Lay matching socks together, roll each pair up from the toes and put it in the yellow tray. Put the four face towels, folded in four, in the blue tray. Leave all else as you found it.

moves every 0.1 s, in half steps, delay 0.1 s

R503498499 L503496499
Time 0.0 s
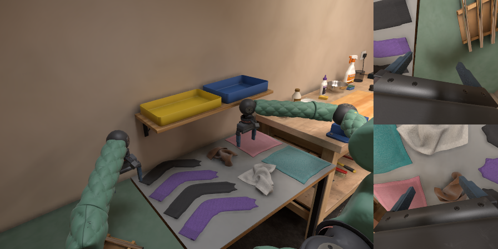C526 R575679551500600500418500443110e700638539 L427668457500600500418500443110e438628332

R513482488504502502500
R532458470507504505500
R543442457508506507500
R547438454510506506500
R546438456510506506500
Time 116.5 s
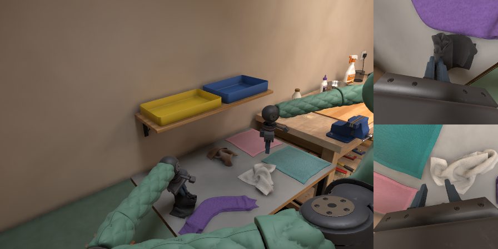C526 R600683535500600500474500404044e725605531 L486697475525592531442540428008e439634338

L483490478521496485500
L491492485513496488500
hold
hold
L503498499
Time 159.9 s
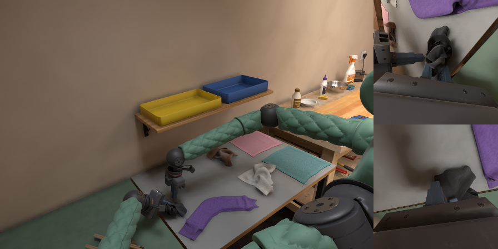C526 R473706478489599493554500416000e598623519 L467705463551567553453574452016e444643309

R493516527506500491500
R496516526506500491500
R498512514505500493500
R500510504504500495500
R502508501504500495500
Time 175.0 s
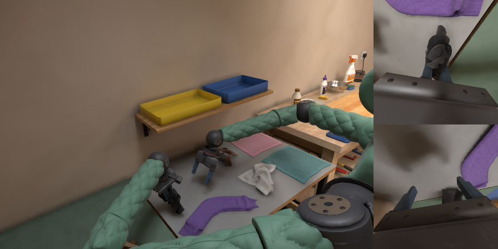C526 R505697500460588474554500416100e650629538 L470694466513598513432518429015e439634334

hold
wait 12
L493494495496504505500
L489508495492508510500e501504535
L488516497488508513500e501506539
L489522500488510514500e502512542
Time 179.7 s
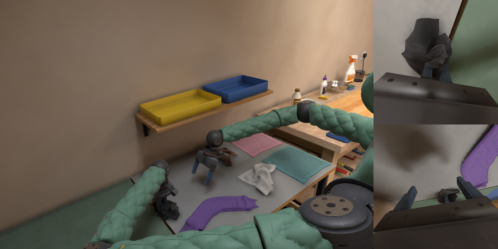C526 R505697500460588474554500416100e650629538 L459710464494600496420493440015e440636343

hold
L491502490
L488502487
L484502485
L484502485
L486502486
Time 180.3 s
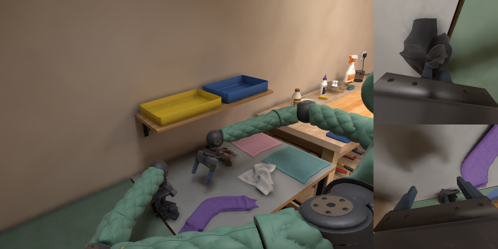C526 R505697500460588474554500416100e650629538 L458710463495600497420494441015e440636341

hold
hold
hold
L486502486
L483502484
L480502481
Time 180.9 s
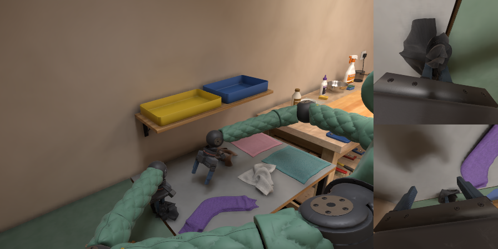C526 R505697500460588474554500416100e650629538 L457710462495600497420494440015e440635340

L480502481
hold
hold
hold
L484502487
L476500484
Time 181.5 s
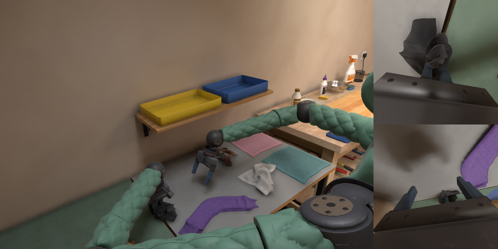C526 R505697500460588474554500416100e650629538 L455710461495600497420494441015e440635338

L473500482
L473502482
L473502482
L474500483
L474500485
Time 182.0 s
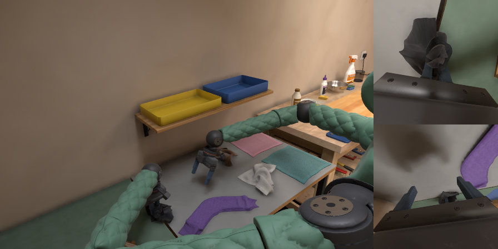C526 R505697500460588474554500416100e650629538 L451710459495600496420494441015e440635336

L474500485
L474500483e499496502
L473500482e499496502
L473500482e500498506
L474500485
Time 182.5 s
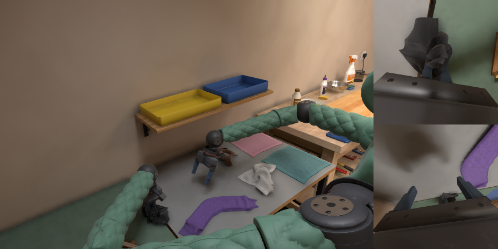C526 R505697500460588474554500416100e650629538 L447710457495600497420494441015e439633334

hold
L487500490
hold
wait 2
L484500487
L478500485
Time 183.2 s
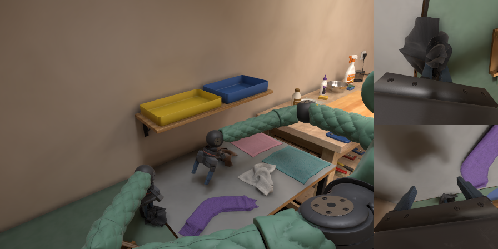C526 R505697500460588474554500416100e650629538 L444710456495600496420494441015e439633333

L474500483
L474500485
L474500485
L476498484
L476498484
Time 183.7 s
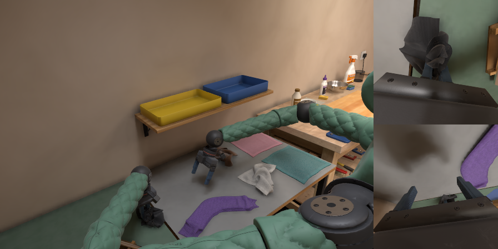C526 R505697500460588474554500416100e650629538 L441710455495600496420494441015e439633332

L474500483
L479500487
L477498487
hold
hold
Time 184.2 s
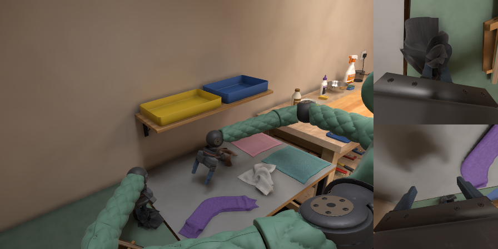C526 R505697500460588474554500416100e650629538 L437710453496600496420494441015e439632330

hold
L479498487
L474498483
L473498482
L471498482
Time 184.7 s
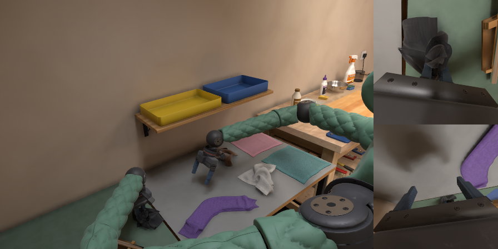C526 R505697500460588474554500416100e650629538 L436710453496600497419495441017e439632329

L469498481
L467496480
hold
L480496485497498507493
L482496486497498507493
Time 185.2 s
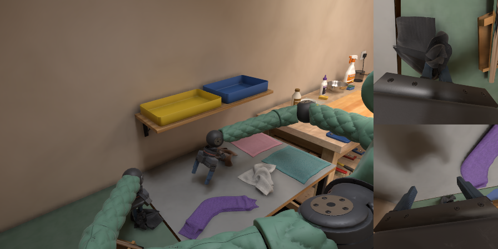C526 R505697500460588474554500416100e650629538 L434710452496600497419495441015e439632328

L482496486497498507493
hold
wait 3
L476498484
L472498480
L473496481
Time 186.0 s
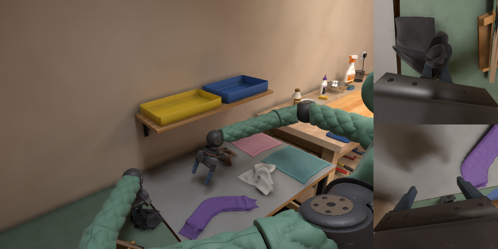C526 R505697500460588474554500416100e650629538 L433710451496600497419495442016e439632328

L475496481
hold
hold
L470496479
L467496476
hold
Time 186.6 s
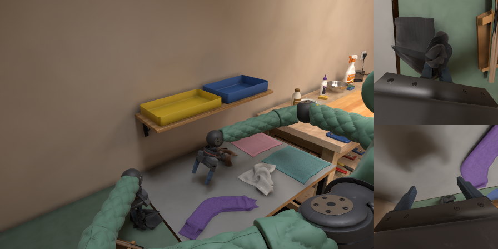C526 R505697500460588474554500416100e650629538 L433710451497600498419496442016e439632327

hold
hold
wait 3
L480496485
L490494492
L497494497
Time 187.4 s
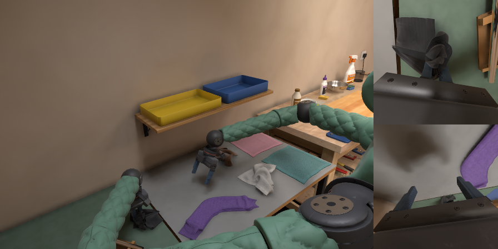C526 R505697500460588474554500416100e650629538 L433710451497600497419496442016e439632327

L504494500e499502530
L511494505e499502530
L516490509e499502530
L515482506
L509474504
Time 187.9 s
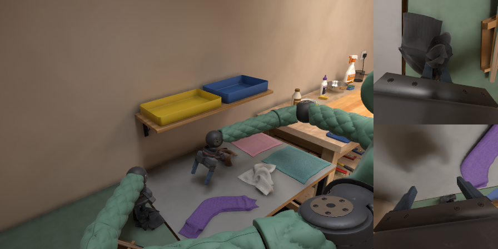C526 R504697500460588474554500416100e649629538 L437709453494600496420493441014e439632330

L507470503
L509468504
L511466505
L510468502
L504476500
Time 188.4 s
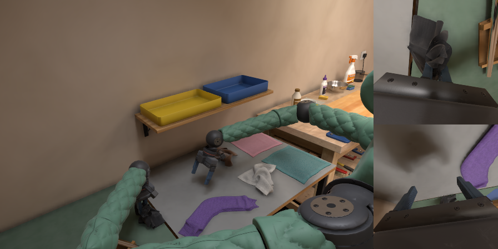C526 R505697500460588474554500416100e650629538 L439703455493600495420492441014e439630331

hold
hold
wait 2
L495488496
L491484494
L489482491
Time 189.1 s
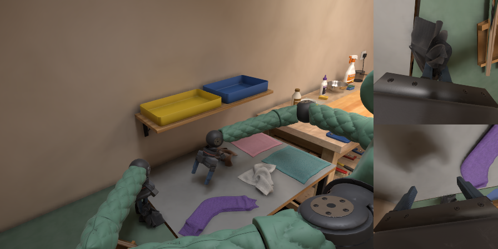C526 R505697500460588474554500416100e650629538 L439702455494600495420492441014e439630331

L489482491
L490484492
hold
hold
hold
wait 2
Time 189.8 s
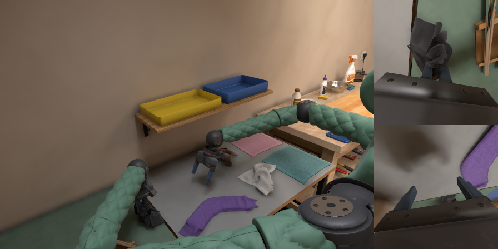C526 R505697500460588474554500416100e650629538 L439701454494600495420493441015e439629330

hold
L490482494
L484478491
L483476489
L483476489
L485478490
hold
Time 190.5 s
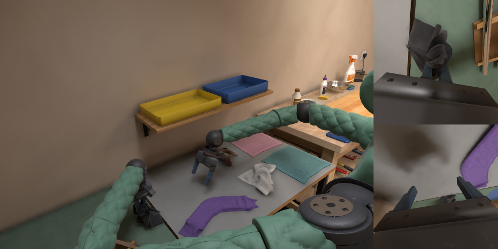C526 R505697500460588474554500416100e650629538 L438700453495600496419493441015e439629329

L486478492
hold
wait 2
L482474491
L479472487
L478470485
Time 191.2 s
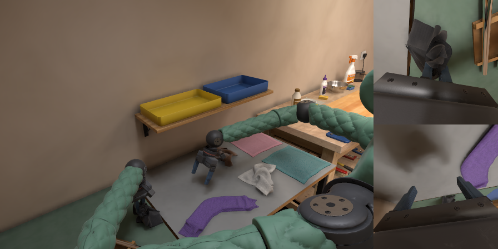C526 R505697500460588474554500416100e650629538 L437700453495600496419494441015e439629328

L476470484
L476470486
hold
hold
hold
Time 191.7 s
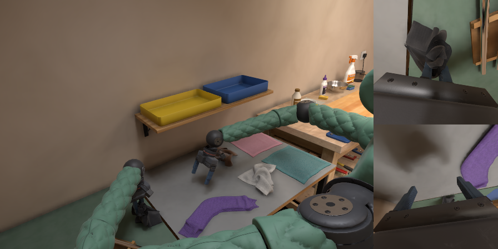C526 R505697500460588474554500416100e650629538 L436700452496600496419495441016e439629327

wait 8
L489480495
L499490502
L506496507e498502536
L513502510
L516506513498498504500
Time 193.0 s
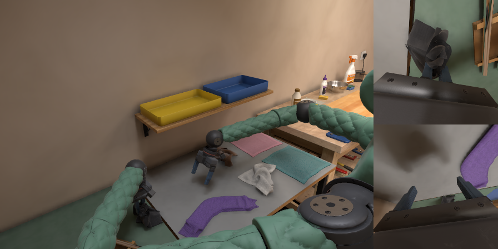C526 R505697500460588474554500416100e650629538 L438701453495600496420494441015e439629329

L518510514
L513504510
hold
hold
hold
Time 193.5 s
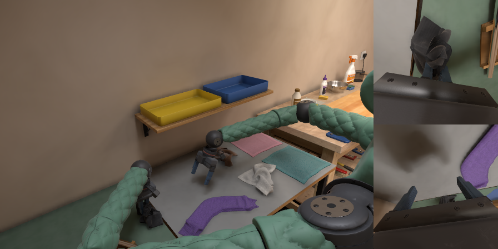C526 R505697500460588474554500416100e650629538 L441704456493600495420492440014e439631333

hold
hold
L504494500
hold
L504494502
hold
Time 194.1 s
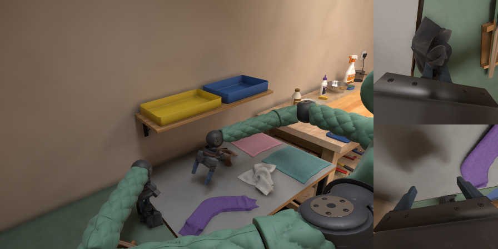C526 R505697500460588474554500416100e650629538 L441704456494600495420492440014e439631333

hold
hold
L511492505508500490500
L520488510517500479500
L521488511522500472500
L521486511523500470500
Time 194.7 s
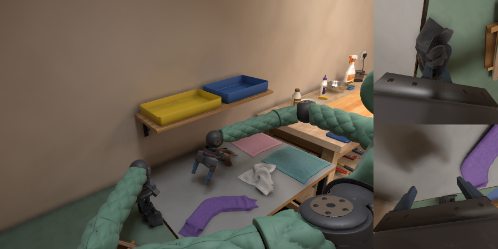C526 R505697500460588474554500416100e650629538 L443703457501600501420501440014e439631331

L521486511523500470500
L523486513523500470500
L521484513522500472500e503512486
L521484513523500470500e503512493
L519484512522500472500
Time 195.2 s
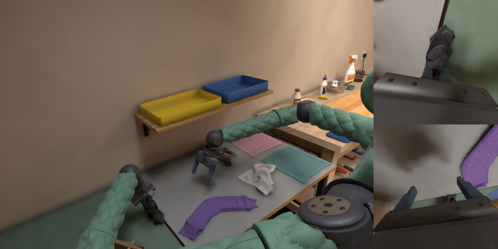C526 R505697500460588474554500416100e650629538 L448700461526594520424533444014e440634323

L518488509519500473500
L517490507519500473500
L516490509521500474500
L516488509521500474500
L516486509521500474500
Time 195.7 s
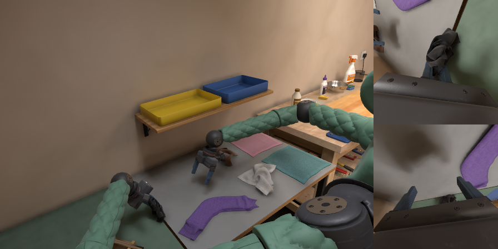C526 R505697500460588474554500416100e650629538 L452699463547581535435559452014e441637319

L518488509522500472500
L518486509522500472500
L518484509522500472500
L516484509521500474500
L512486507516500481500
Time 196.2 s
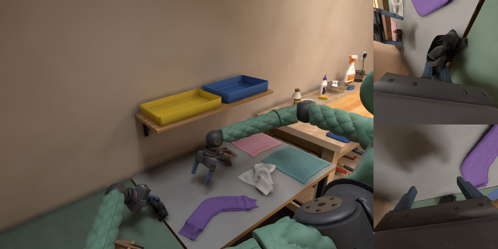C526 R505697500460588474554500416100e650629538 L455697465563562547451579463015e443643315

hold
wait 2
L507488503
hold
hold
L507476503
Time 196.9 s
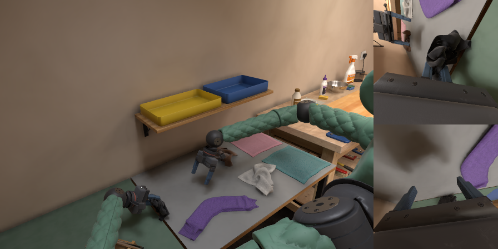C526 R505697500460588474554500416100e650629538 L456697466567554551457584467015e444646315

L507468503e497498512
L507470503
hold
hold
hold
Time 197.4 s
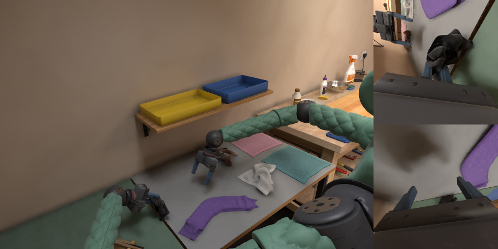C526 R505697500460588474554500416100e650629538 L456695466567555550456584467015e443644314

hold
L507470503
L507462503
L507464503
L504484502503500499493
L501490503503500499493
L502494501503502499493
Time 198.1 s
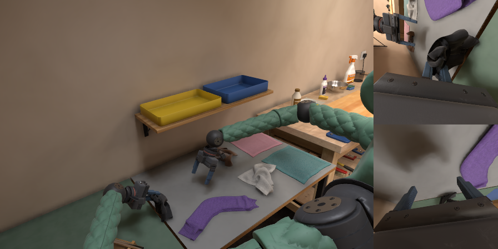C526 R505697500460588474554500416100e651629538 L457690466567554551457584467014e443643314

hold
hold
L504490502
hold
hold
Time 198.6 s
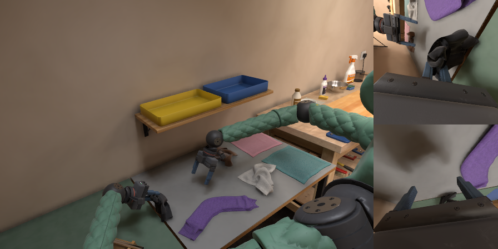C526 R505697500460588474554500416100e650629538 L456691466568553550458585468013e443643314

hold
L504480502
L504470502
L502472501
hold
L503494499
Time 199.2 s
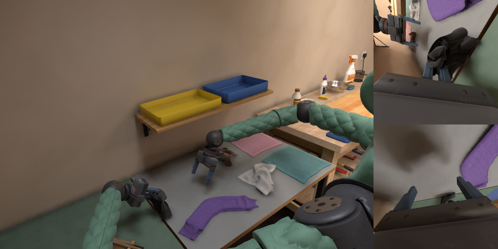C526 R505697500460588474554500416100e650629538 L456687466568553551458585468013e443642314

hold
hold
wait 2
L503482499
L503472499
L500476500
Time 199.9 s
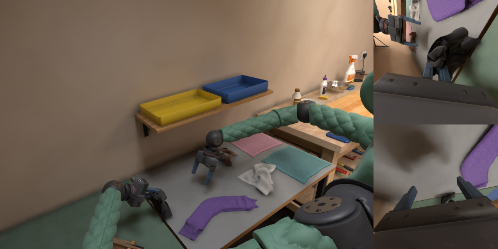C526 R505697500460588474554500416100e650629538 L457687466568553551458585468013e443642314

hold
hold
hold
hold
hold
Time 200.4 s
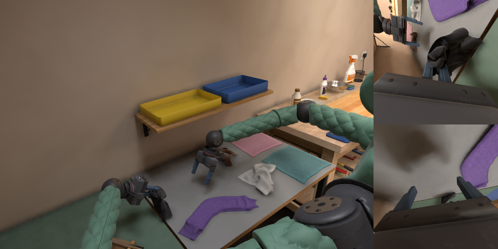C526 R505697500460588474554500416100e650629538 L456685466568553550458585468013e443642314

L503480499
L503470499
L501474498
hold
hold
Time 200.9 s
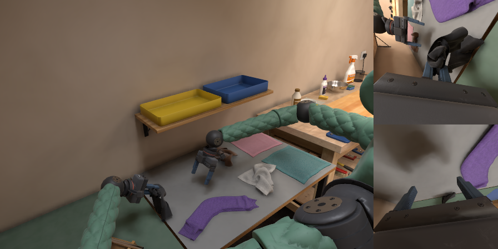C526 R505697500460588474554500416100e650629538 L457682466568553550458585468013e443641314

hold
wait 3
R504496500 L503490499501498503500
R517494507 L508500507494498510500
R530492512 L514510514487498521500
R538490518 L518514520483498526500
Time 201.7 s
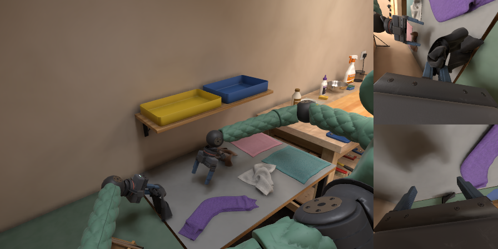C526 R506696500460588474554500416100e652629538 L457683467566556550456583466013e443640314

R538490518 L517516518481498527500e490488550
R536490517 L517518518481498527500e490486550
R534490518 L515518517481496527500
R534490518e523496503 L515520517481496527500
R534490516 L515518517479498526500
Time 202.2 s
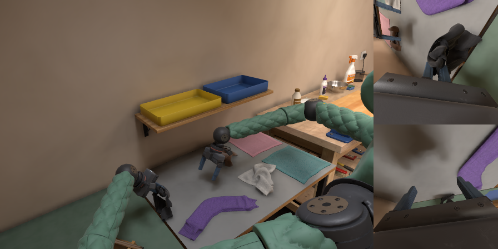C526 R515695505460588474554500416100e661628540 L461688472550576540440564452012e441636323

R536490517 L517516518479498526500
R538492518 L517516518481496527500
R540490518500502500500 L516518519481494525500
R542490519499504502500 L517522522479492524500
R543490522 L519522523478492523500
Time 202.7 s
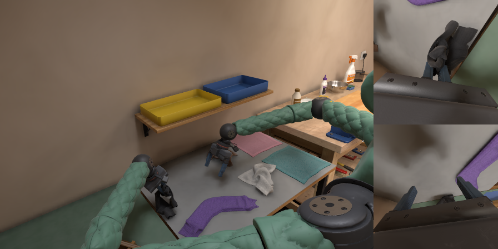C526 R524693510460588475554500416100e671627540 L464694477531591527431540441012e439634336

R545492523499502502500e535500499 L520524521478490523500
R543490522499504502500e535498499 L520522521478490521500
R543490522499504502500e538500498 L520522521478490521500
R543490522499504502500e540502497 L519520523480492522500
R542490519 L520520521480492522500
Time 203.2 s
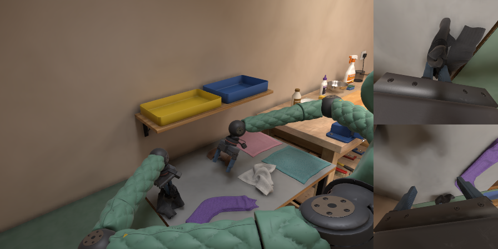C526 R535691516458587475551500414100e684625540 L469701482510599510431514429012e440634353

R528494511499502502500 L514512512488494514500
hold
hold
hold
hold
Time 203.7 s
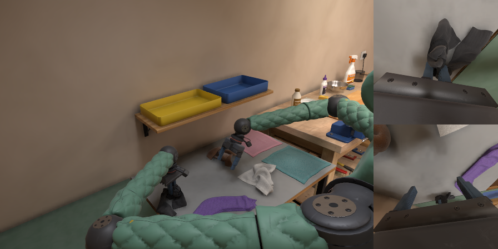C526 R540690519456587475550500413100e690625539 L471704485500600501433501425012e442634362

hold
hold
L510500508
L516506515e508506533
L518508518498502499500
L517504518
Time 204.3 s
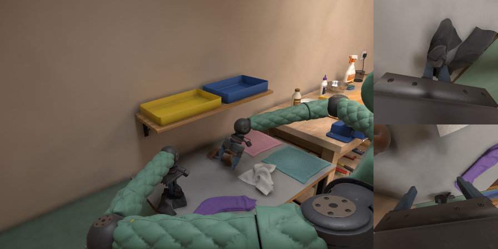C526 R541690519456587476549500413100e690625539 L472706487500600501433501425012e442634364

L514500512
hold
L507494503
hold
hold
L511494509
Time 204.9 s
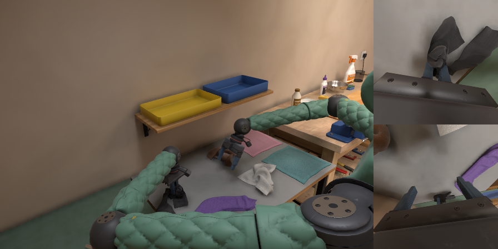C526 R540690518456587476550500413100e690625539 L473707489500600500433500425012e443634367

L516494515
L518492518
L517492518
L516492515
L513490510
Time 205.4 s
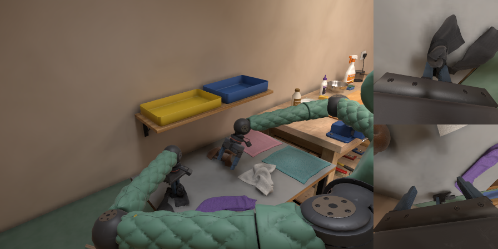C526 R540690518456587476550500413100e690625539 L475707491500600499434500425013e444635369

hold
hold
hold
L514490512
L518490518
L521490522
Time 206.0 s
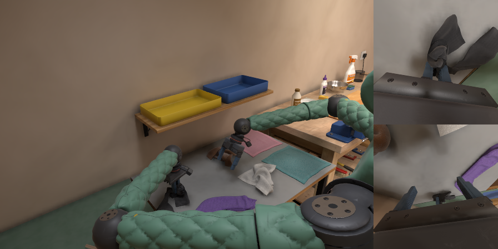C526 R540690519456587476550500413100e690625539 L475707491500600499434499425013e444635370

L521490522
L520488519
hold
hold
hold
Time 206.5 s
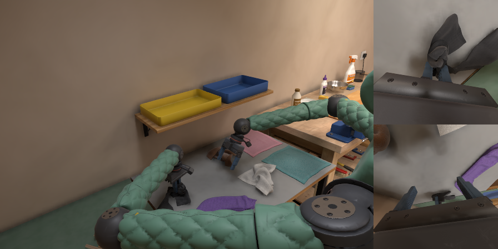C526 R540690518456587476550500413100e690625539 L476708493500600499434499425014e445636372

hold
L520492519
L524498525
L523496522
L516494513503504499494
L515490510505504498494
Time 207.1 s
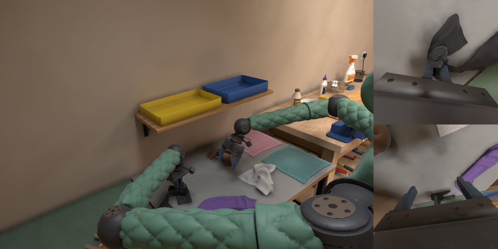C526 R541690519456587476549500413100e690625539 L478709495499600499434498425013e445636374

L514492512505504498494
L514492512
hold
hold
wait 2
L519490516
